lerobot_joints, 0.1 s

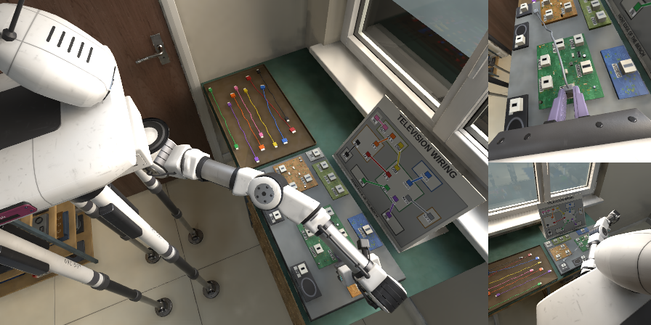R joints 40 97 129 36 -111 -113 23, 651 -422 70, 0 67 -74, 100 -1 -1, 14. Torso joints 593. Base. Camera 377 -591 1006, 11 54 -83, 93 -36 -11
{"j1.pos": 40.4, "j2.pos": 96.7, "j3.pos": 129.0, "j4.pos": 35.9, "j5.pos": -111.2, "j6.pos": -113.4, "j7.pos": 22.9, "grip.pos": 13, "t1.pos": 592.9, "forward.pos": 0.0, "left.pos": 0.0, "turn_left.pos": 0.0}

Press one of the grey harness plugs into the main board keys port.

{"j1.pos": 40.1, "j2.pos": 96.0, "j3.pos": 128.9, "j4.pos": 35.9, "j5.pos": -111.2, "j6.pos": -112.7, "j7.pos": 23.0, "grip.pos": 0, "t1.pos": 592.4, "forward.pos": -0.1, "left.pos": 0.0, "turn_left.pos": 0.0}
